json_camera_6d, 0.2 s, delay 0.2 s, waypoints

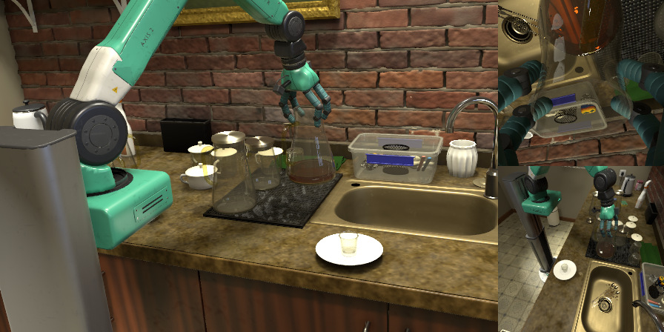R 155 -127 1388, 28 81 52, -74 -17 66, 62, tips 19 -39 146, 18 39 146, -18 36 146, -18 -36 146. Camera 608, -8 -94 -33
{"arm": {"position": [0.155, -0.127, 1.388], "rotation": [-0.616, 0.567, -0.547, -0.736, -0.166, 0.657], "gripper": 0.062, "thumb": [0.019, -0.039, 0.146], "index": [0.018, 0.039, 0.146], "middle": [-0.018, 0.036, 0.146], "ring": [-0.018, -0.036, 0.146]}}

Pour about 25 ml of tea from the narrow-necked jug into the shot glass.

{"arm": {"position": [0.172, -0.103, 1.290], "rotation": [-0.512, 0.473, -0.717, -0.828, -0.052, 0.558], "gripper": 0.047, "thumb": [0.018, -0.010, 0.139], "index": [0.018, -0.002, 0.133], "middle": [-0.018, -0.005, 0.131], "ring": [-0.018, 0.005, 0.131]}}
